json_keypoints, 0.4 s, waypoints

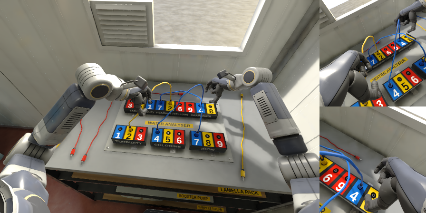R 641 -180 909, -6 34 -94, 99 17 0, 39, tips 15 10 114, 15 84 116, 6 44 74, -10 40 66, -22 39 59. L 467 84 989, -6 -33 -94, -98 18 0, 17, tips 17 -24 106, 17 -69 108, 6 -43 75, -10 -40 66, -22 -39 60. Base. Camera 113 7 1387, 68 6 -73, 9 -100 0
{"right": {"points": [648.5, -220.2, 1022.0, 612.4, -184.8, 909.3, 670.6, -175.0, 909.1], "thumb": [14.8, 9.7, 114.5], "index": [14.9, 83.7, 115.6], "middle": [6.4, 43.7, 74.3], "ring": [-9.9, 40.1, 66.2], "little": [-21.7, 39.4, 59.1]}, "left": {"points": [474.1, 124.1, 1102.1, 448.3, 87.6, 989.1, 485.1, 80.9, 989.1], "thumb": [17.1, -24.1, 106.5], "index": [16.9, -69.5, 107.6], "middle": [6.5, -43.5, 74.6], "ring": [-9.7, -40.2, 65.6], "little": [-21.5, -39.1, 59.7]}, "base": [0.0, 0.0, 0.000]}

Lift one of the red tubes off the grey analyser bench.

{"right": {"points": [650.3, -228.3, 1067.0, 614.1, -192.8, 954.3, 672.5, -182.9, 954.2], "thumb": [14.4, 9.7, 114.7], "index": [15.5, 83.6, 115.8], "middle": [6.5, 43.2, 73.6], "ring": [-9.9, 40.3, 65.6], "little": [-21.3, 39.6, 58.8]}, "left": {"points": [497.7, 163.7, 1139.8, 470.7, 137.8, 1024.2, 505.8, 124.7, 1025.0], "thumb": [16.8, -23.2, 106.3], "index": [16.6, -69.7, 108.2], "middle": [6.5, -43.5, 74.7], "ring": [-9.7, -40.0, 65.7], "little": [-21.1, -39.2, 59.2]}, "base": [-0.1, -0.1, 0.000]}
